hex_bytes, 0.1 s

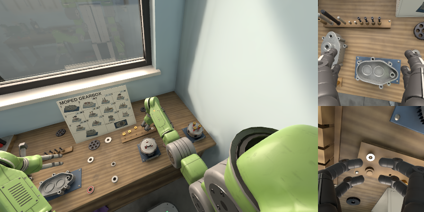R -61 739 514, -9 99 10, -74 0 -67, 27, tips 18 -21 131, 18 22 131, -18 21 131, -18 -21 131. L -553 608 196, -29 91 30, 89 15 43, 126, tips 18 74 147, 18 -74 147, -18 -74 147, -18 74 147. Base. Camera 773, 0 72 70, 100 0 0

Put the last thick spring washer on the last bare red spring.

80B804820800800800C8D800800800800800800800800800800800800800800800800800800000800800800800800800800800800800800800800800800
